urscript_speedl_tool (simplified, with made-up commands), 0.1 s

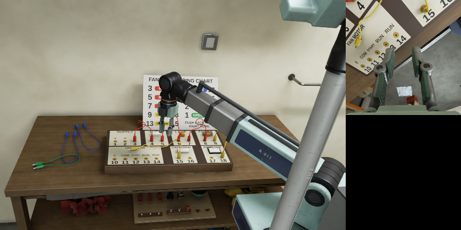R 32 688 1091, 0 100 0, 84 0 -54, 28. Base. Camera 884, 4 49 87, 100 -9 0

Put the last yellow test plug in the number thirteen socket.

speedl(in_tool([0.030, -0.119, -0.022, 0.20, -1.04, 0.62]), a=5)
rq_move(180)
set_base([0.000, 0.000, 0.00])
